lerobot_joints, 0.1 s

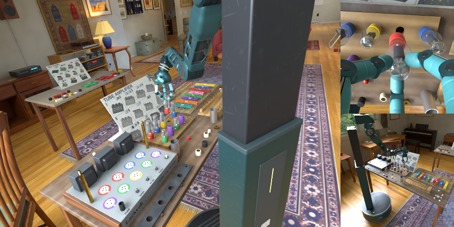R joints 11 28 76 41 -108 88, 527 -14 184, 2 0 -100, 5 -100 0, 20, tips 0 -15 151, 18 10 152, -17 10 152. Torso joints 798. Base. Camera -458 447 627, 80 -39 -45, -49 -86 -12
{"j1.pos": 10.8, "j2.pos": 27.9, "j3.pos": 75.6, "j4.pos": 41.4, "j5.pos": -108.3, "j6.pos": 87.7, "grip.pos": 14, "thumb_x.pos": 0.0, "thumb_y.pos": -14.8, "thumb_z.pos": 150.9, "index_x.pos": 17.8, "index_y.pos": 10.3, "index_z.pos": 152.4, "middle_x.pos": -17.3, "middle_y.pos": 10.0, "middle_z.pos": 152.3, "t1.pos": 798.2, "forward.pos": 0.0, "left.pos": 0.0, "turn_left.pos": 0.0}

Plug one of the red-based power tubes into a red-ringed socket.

{"j1.pos": 11.6, "j2.pos": 20.2, "j3.pos": 96.3, "j4.pos": 45.8, "j5.pos": -111.2, "j6.pos": 97.2, "grip.pos": 4, "thumb_x.pos": 0.0, "thumb_y.pos": 4.7, "thumb_z.pos": 139.1, "index_x.pos": -12.6, "index_y.pos": -6.4, "index_z.pos": 131.7, "middle_x.pos": 12.2, "middle_y.pos": -6.7, "middle_z.pos": 132.0, "t1.pos": 798.2, "forward.pos": 0.0, "left.pos": 0.0, "turn_left.pos": 0.0}
